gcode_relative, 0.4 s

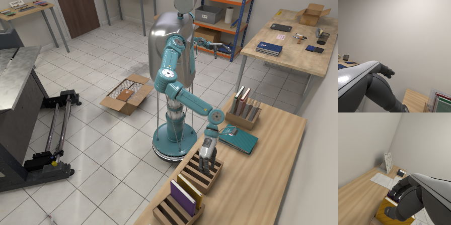R 295 -815 304, 21 -32 -93, -49 -85 18, 29, tips 15 25 124, 24 68 125, 6 68 126. L 336 207 292, 47 -78 -41, -88 -35 -33, 96, tips 15 12 123, 21 -106 124, 4 -106 125. Base. Camera 233 -1302 1093, -16 70 -70, 98 20 -2

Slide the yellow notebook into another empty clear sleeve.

T1 G91 G1 X-37.6 Y-25.6 Z0.0 A-0.2 B0.4 C-5.7 S28.7
